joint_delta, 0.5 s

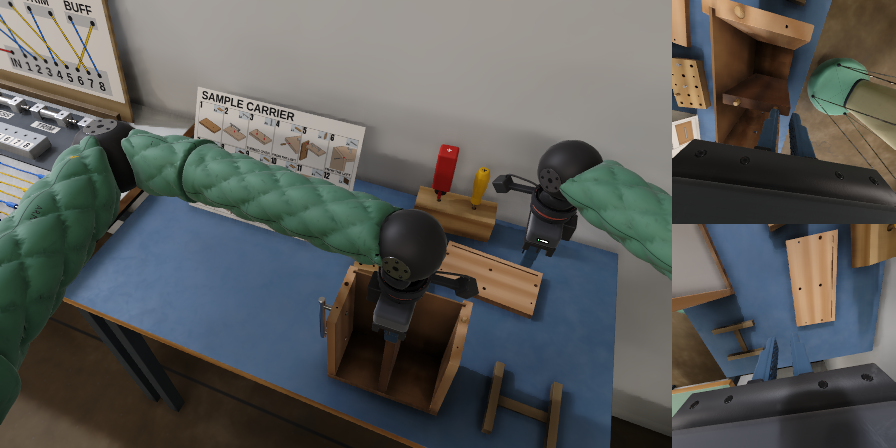R joints 86 49 -92 102 86 -87 144, 792 -249 231, 0 -1 -100, 100 -1 0, 18. L joints 79 24 -84 123 83 -97 9, 549 -72 255, -1 0 -100, -100 -2 1, 16. Torso joints 756. Base. Camera 180 -124 931, 60 24 -76, 38 -93 0

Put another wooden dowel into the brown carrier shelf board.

R499499500496501500497500 L485502486496477510494499 T499 B500500500
